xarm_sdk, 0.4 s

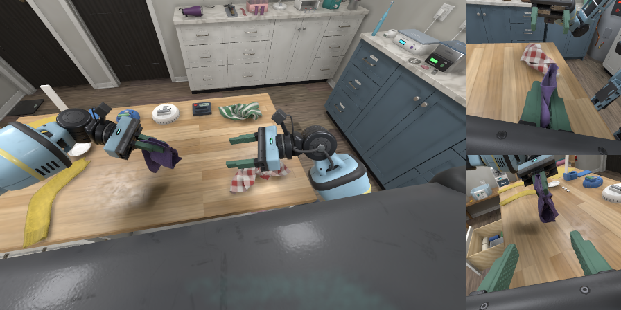R 401 -57 1018, 25 92 -31, 96 -27 -1, 70. L 466 144 1005, -25 -92 -30, -94 30 -13, 8. Base. Head -10 55. Camera 141 -12 1381, 57 -10 -82, -17 -99 0
right.set_servo_cartesian([401.4, -57.5, 1018.2, -177.8, -71.8, 72.3])
right.set_gripper_position(541)
left.set_servo_cartesian([466.2, 143.8, 1004.8, -157.0, -70.7, -129.6])
left.set_gripper_position(61)
base.move(0.0, 0.0, 0.0)
head.move(-9.9, 54.9)

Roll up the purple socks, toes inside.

right.set_servo_cartesian([401.3, -57.5, 1018.3, -177.8, -71.8, 72.3])
left.set_servo_cartesian([466.5, 145.3, 1003.7, -176.8, -71.9, -108.3])
left.set_gripper_position(51)
base.move(0.0, -0.1, 0.0)
